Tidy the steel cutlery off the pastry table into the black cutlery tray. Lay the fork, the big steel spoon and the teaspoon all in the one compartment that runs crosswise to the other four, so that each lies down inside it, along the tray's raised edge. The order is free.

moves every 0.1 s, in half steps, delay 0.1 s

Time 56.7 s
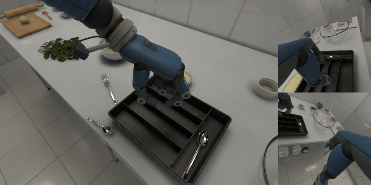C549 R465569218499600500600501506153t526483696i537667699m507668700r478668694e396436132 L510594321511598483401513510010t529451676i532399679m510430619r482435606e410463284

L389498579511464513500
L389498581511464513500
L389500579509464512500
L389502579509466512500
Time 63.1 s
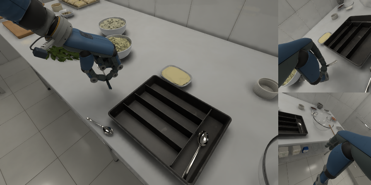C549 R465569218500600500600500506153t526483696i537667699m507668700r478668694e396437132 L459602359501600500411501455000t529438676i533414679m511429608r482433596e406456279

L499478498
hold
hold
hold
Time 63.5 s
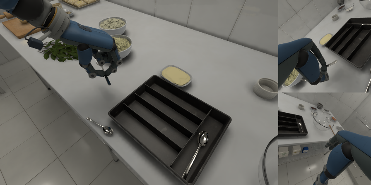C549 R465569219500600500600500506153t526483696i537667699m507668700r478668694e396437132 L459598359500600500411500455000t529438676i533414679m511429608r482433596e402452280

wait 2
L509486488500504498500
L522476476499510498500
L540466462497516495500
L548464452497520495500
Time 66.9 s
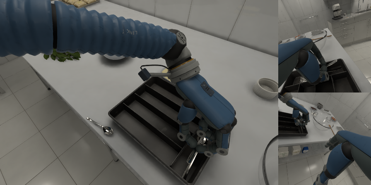C549 R465569218500600500600500506153t526483696i537667699m507668700r478668694e396436132 L538612291494594465420516557000t530438676i533414679m511429608r482433596e425519299

L493504496
hold
hold
hold
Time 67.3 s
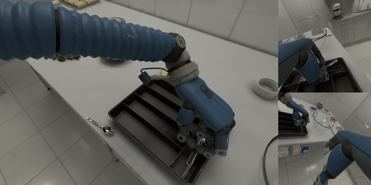C549 R465569218500600500600500506153t526483696i537667699m507668700r478668694e396436132 L538614291495594465419517557000t530438676i533414679m511429608r482433596e425521299

hold
hold
hold
hold
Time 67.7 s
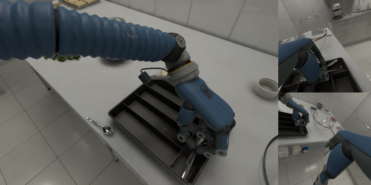C549 R465569218500600500600500506153t526483696i537667699m507668700r478668694e396436132 L538614291495594465419517557000t530438676i533414679m511429608r482433596e425521299

hold
hold
hold
hold
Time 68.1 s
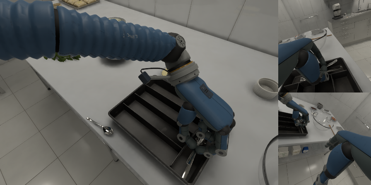C549 R465569218500600500600500506153t526483696i537667699m507668700r478668694e396436132 L538614291495594465419517557000t530438676i533414679m511429608r482433596e425521299

hold
L491492496r500500501
L491490496t500499500i500501500r500500501
L493488496t500502500i500499500r500500499
L493486496t500503500i500497500r500500499
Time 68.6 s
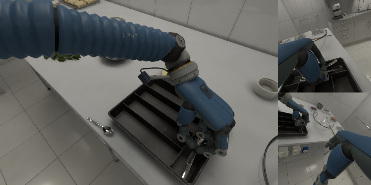C549 R465569218500600500600500506153t526483696i537667699m507668700r478668694e396436132 L538613291495594465419517557000t530438676i533414679m511429608r482433596e425520299

L493486496t500505500i499495500
L491478496t500507500i499491500m500500502r500501502
L490458498t500510500i498488500m500500503r500501506
L488438499t500507500m500498505r500501508
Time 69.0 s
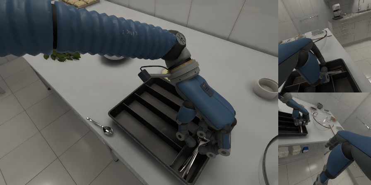C549 R465569218500600500600500506153t526483696i537667699m507668700r478668694e396436132 L538612291495594465419517557001t529445676i533407679m511429609r482434596e425519298

L483432502502494500500m500500503r500501507
L472440504504488501500m500500503r500501505e493422484
L466450506504484501500m500500503
L461452507506482499500m500500504r500500502
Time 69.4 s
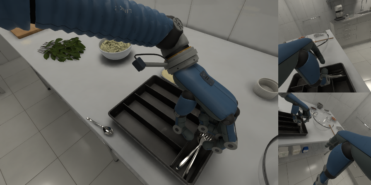C549 R465569218500600500600500506153t526483696i537667699m507668700r478668694e396436132 L535602291497594466417517553011t529451676i532399679m511429614r482435605e424505295

L452458513506478501500
L441466517508474502500m500500503
L428474518507470504500m500501502
L421482520509466504500
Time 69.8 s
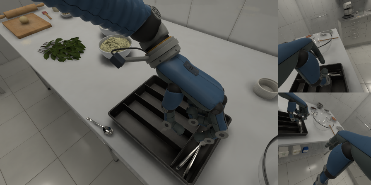C549 R465569218499600500600501506153t526483696i537667699m507668700r478668694e396436132 L528596294503595468410516540011t529450676i531399679m511429618r482435606e420484290

L414488523509464504500m500501502
L412494522511462505500
L414496523511460507500
L419496520510460509500
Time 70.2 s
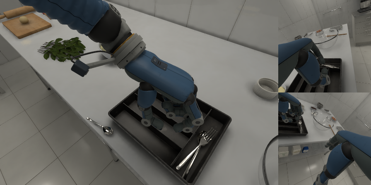C549 R465569218499600500600501506153t526483696i537667699m507668700r478668694e396436132 L514594299510596474403515518010t529450676i531399679m511430620r482435606e411465283

L421496520510460509500
L421498520508460508500
L421498520508460510500
L421500520508460510500
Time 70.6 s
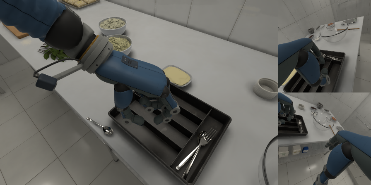C549 R465569218499600500600501506153t526483696i537667699m507668700r478668694e396437132 L500594304513597482401512493010t529450676i531399679m511430620r482435606e404454273

L424498519508460510500
L424500519508460510500e483488432
L426498519508458510500e477484447
L423500521507458512500e476480463
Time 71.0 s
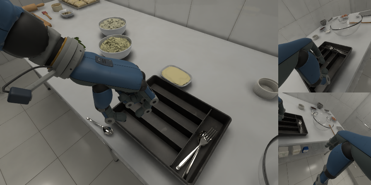C549 R465569218500600500600500506153t526483696i537667699m507668700r478668694e396437132 L487594308513599489406509468010t529450676i531399679m511430620r482435606e400450259

L423498521505458512500e474480469
L421500520505458512500e479486466
L421500520505458512500e481490467
L419506522505458514500
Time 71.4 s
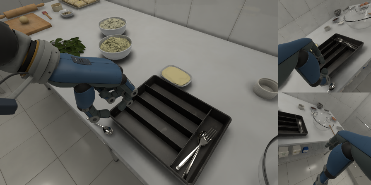C549 R465569218500600500600500506153t526483696i537667699m507668700r478668694e396437132 L473594313510599495417506445010t529450676i531399679m511430620r482435606e395446249

L419514522504458511500
L418528524504458511500
L423542523502458511500
L433552521502462511500
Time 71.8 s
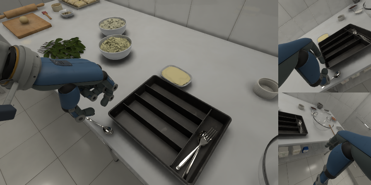C549 R465569218500600500600500506153t526483696i537667699m507668700r478668694e396437132 L459598317505600499433502425010t529450676i531399679m511430620r482435606e392447241

L446556518502470509500
L460556513
L473544508
L487524503
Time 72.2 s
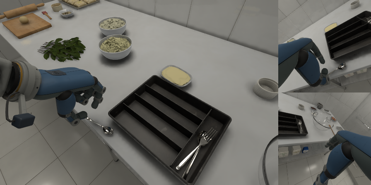C549 R465569218500600500600500506153t526483696i537667699m507668700r478668694e396437132 L449608321501600499447500415010t529450676i531399679m511430620r482435606e397454236

hold
L499498498
hold
hold
